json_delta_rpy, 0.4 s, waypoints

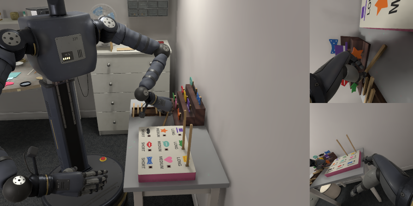R 545 -212 126, -39 80 -46, 88 47 8, 96, tips 15 -12 123, 21 106 124, 4 106 125, -13 107 122, -28 104 102. L 355 383 39, -33 57 -76, -87 -50 0, 2, tips 15 -34 125, 16 -60 125, 6 -44 74, -10 -40 66, -21 -39 60. Base. Camera 1164 -497 719, -64 62 -46, 70 71 -1

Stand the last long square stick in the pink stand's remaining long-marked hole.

{"right": {"position": {"x": -0.2, "y": 0.2, "z": 0.2}}, "left": {"position": {"x": -0.1, "y": 0.5, "z": -17.1}, "rotation": {"roll": -0.1, "pitch": 0.1, "yaw": 0.0}, "thumb": {"thumb_x": 0.2, "thumb_y": 0.0, "thumb_z": 0.0}, "index": {"index_x": -0.1, "index_y": -0.3, "index_z": 0.1}, "middle": {"middle_x": 0.1, "middle_y": 0.0, "middle_z": -0.6}, "ring": {"ring_x": -0.1, "ring_y": -0.2, "ring_z": -0.5}, "little": {"little_x": 0.3, "little_y": 0.0, "little_z": 0.2}}, "base": {"forward": -0.1, "left": 0.0, "turn_left": 0.0}}
